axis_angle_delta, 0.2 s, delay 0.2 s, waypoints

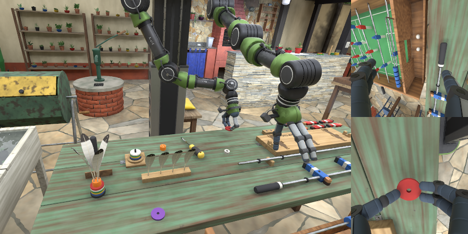R 319 271 47, 0 0 -100, -100 -2 0, 32, tips 0 -25 129, 12 25 130, -12 24 130. L 803 191 237, 41 10 -91, -91 13 -40, 126, tips 0 75 145, 12 -74 147, -12 -74 147. Base. Camera 1215 -296 571, -87 24 -42, 24 97 6

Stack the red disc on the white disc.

right position: 3.0 -10.8 2.1; rotation: -0.06 -0.02 -1.00 5.8; gripper: 1.7; thumb: 0.0 0.7 -0.3; index: 0.0 -0.5 -0.2; middle: 0.0 -0.4 -0.2
left position: 0.0 0.0 0.0; rotation: 0.96 0.25 0.12 0.1
base: 0.0 0.0 0.0
